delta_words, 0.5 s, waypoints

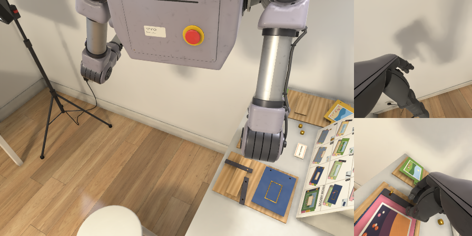R 356 847 762, 3 100 7, 49 -7 87, 17, tips 15 31 124, 22 63 125, 5 63 125, -11 40 66, -27 38 60. L -236 726 1195, 0 100 0, -28 0 -96, 96, tips 15 12 123, 26 -105 124, 5 -106 125, -16 -106 122, -40 -102 103. Base. Camera 1619, -4 73 69, 100 5 0

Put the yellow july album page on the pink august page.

R right 25 up 52 near 14 tipnear 3 tipleft 2 open 1t500500500i500500500m500500500r500500500l500500499 B500500500
